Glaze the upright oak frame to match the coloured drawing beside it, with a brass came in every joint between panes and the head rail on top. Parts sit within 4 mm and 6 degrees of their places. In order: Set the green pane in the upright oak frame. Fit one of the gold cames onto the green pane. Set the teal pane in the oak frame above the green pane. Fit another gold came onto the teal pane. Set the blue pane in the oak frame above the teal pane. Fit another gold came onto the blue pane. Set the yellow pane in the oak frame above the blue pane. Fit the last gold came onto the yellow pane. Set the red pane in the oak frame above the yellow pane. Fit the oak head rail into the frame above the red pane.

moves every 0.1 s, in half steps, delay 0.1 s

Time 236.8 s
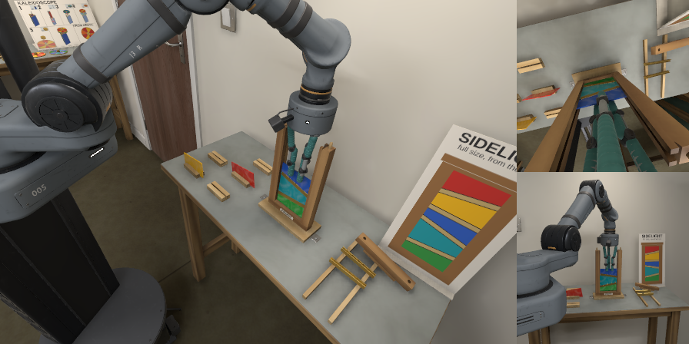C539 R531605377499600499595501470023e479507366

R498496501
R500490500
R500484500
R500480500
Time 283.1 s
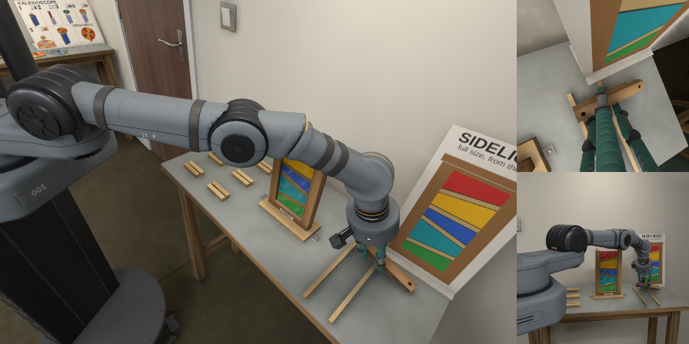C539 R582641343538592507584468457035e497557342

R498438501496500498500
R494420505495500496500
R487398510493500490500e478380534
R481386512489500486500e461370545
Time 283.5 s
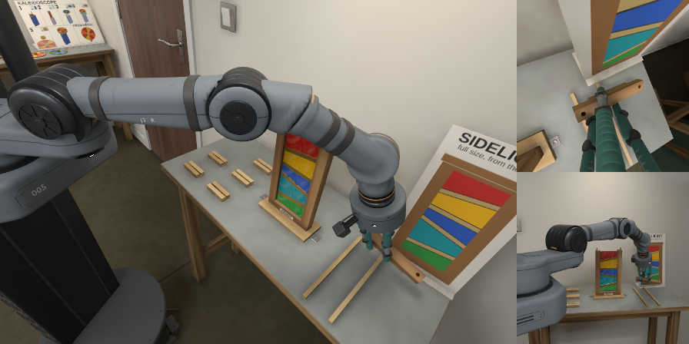C539 R582629343541591505584465457035e496542343

R473380521489500486500
R470380523492498489500
R464384522496496495500
R459390529500494500500
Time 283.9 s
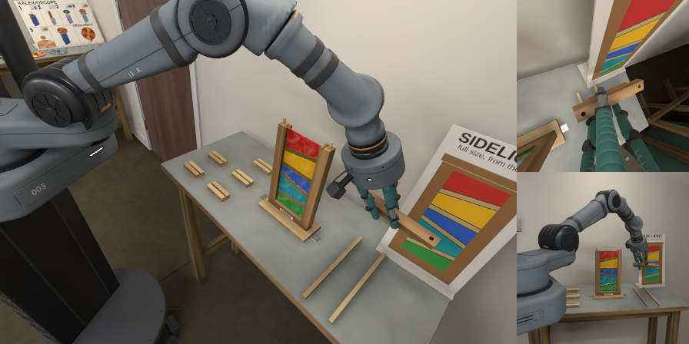C539 R577603347551586500579453461035e486515351

R455392534500494503500
R449396539501494504500
R441402545502494506500
R435408549502494506500
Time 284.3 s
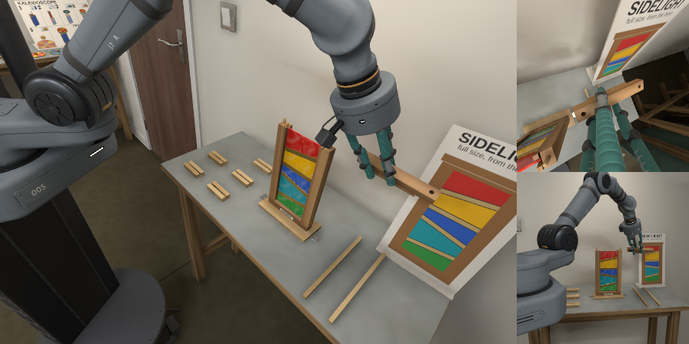C539 R567579354551586502581453464035e472499355

R425422557497496510500
R414440562489498516500
R407468566473502523500
R404494565458506527500
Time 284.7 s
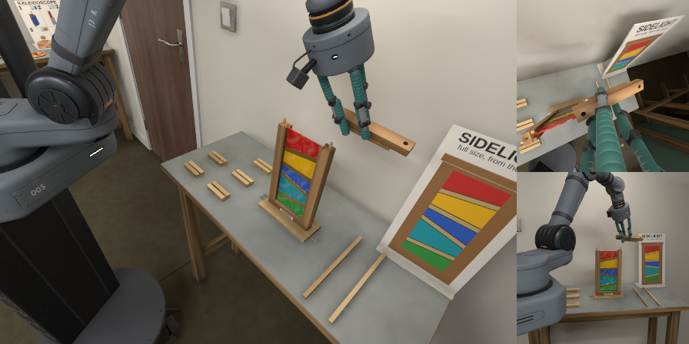C539 R550561365546589501584457468035e458489362

R412520559455508524500
R426538551463508518500
R445542534477506510500
R466532521491502504500
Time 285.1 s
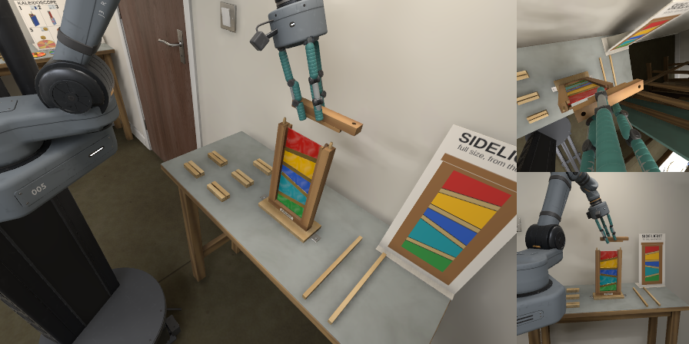C539 R531564378531591473589462476035e453489379

R484518509
R495506504
hold
hold
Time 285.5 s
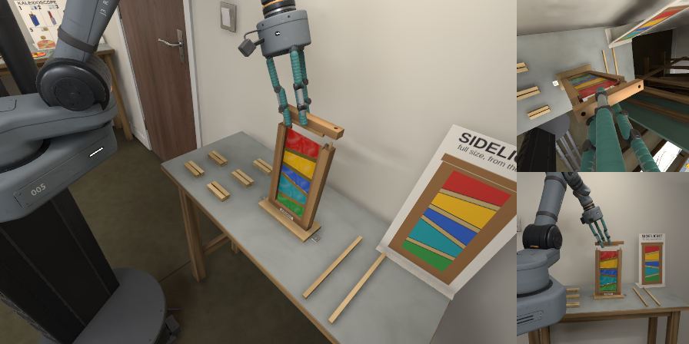C539 R526569381529591469590463476035e451489383

hold
R501504502498500501500
R501508504500500503500
R501512504502500503500
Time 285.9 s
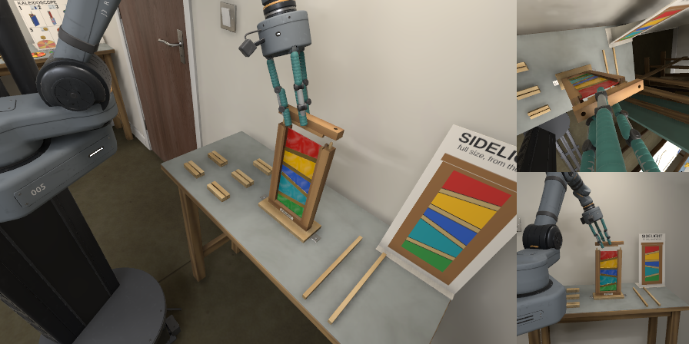C539 R526569381528591469590464477035e452489383

R500512503
R501510502501500502500
R500510503
R500510503501500502500
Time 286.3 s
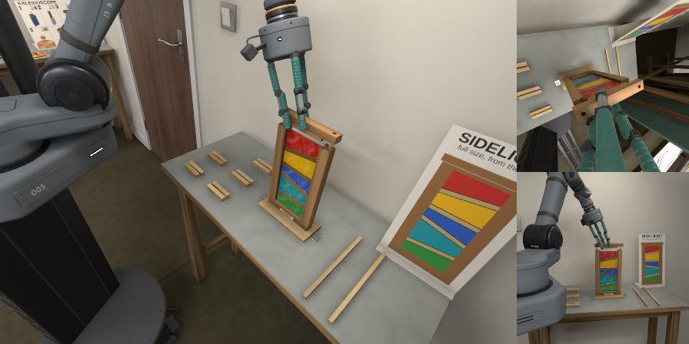C539 R527572381527592470591466476035e453490383

R500512500
R500512500
R500512500
R500510500
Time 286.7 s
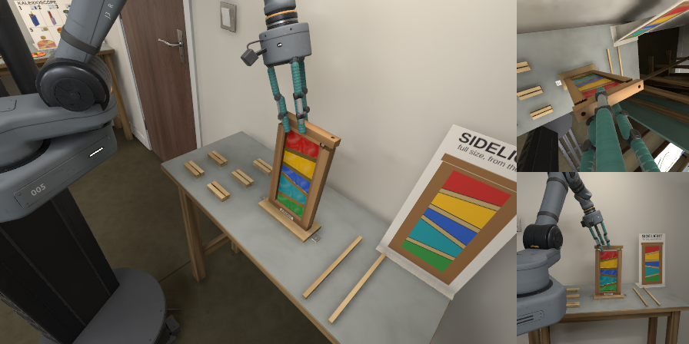C539 R527574382526592470591466476035e454491383

R500510500
R500512500
R500510500e502506509
R500508500
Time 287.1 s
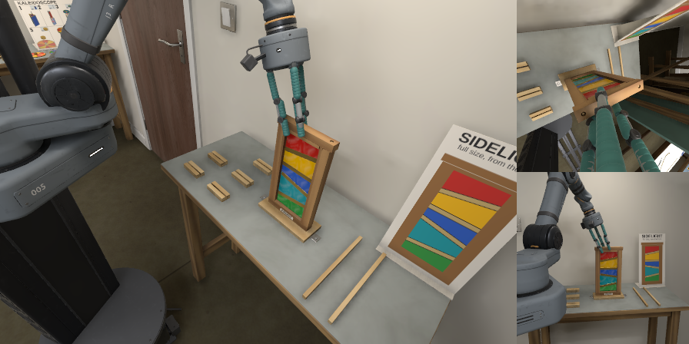C539 R527576382527592471591466476035e454491384

R500508500498502501500
hold
hold
R500506500498500501520
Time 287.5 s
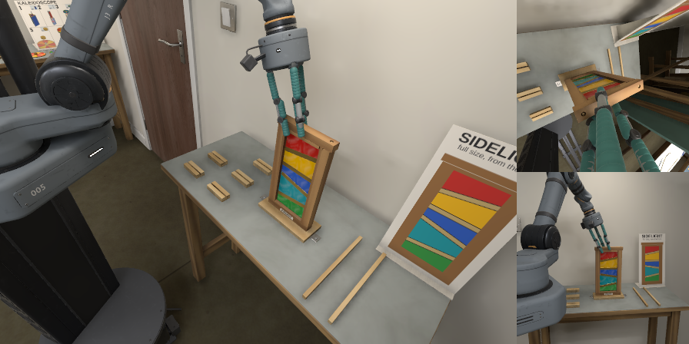C539 R526576382527592471591466476035e454491384

R500504500
hold
hold
R500498500
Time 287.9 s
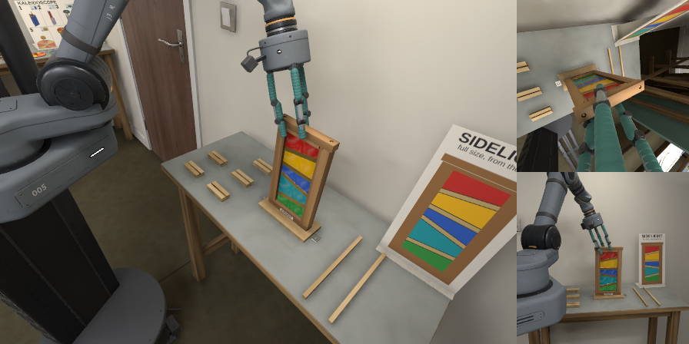C539 R527577382526592470591466476054e454491385

R500498500
R496486505
R490470510
R482462506503500498500
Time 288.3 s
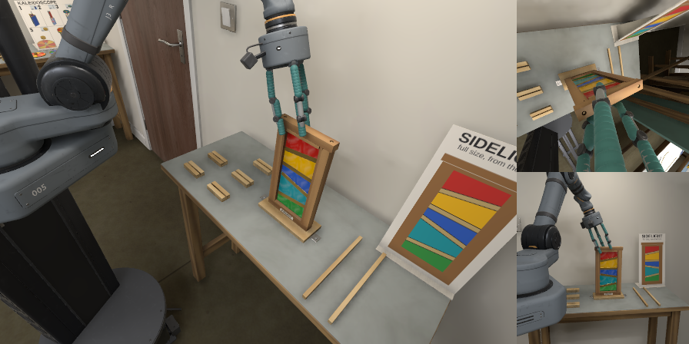C539 R526575382526592470591466476055e454491385

R475462494505498496511
R467466470508494491500
R459472453514492485521
R449476443517490482500
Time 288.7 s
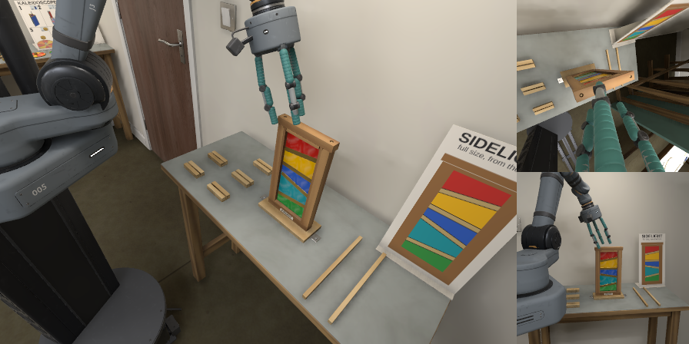C539 R520567379532591476590462477062e444486380

R444474439517490482520
R448474441517490482500
R452478443516490485506
R462484456513492490500e426506466
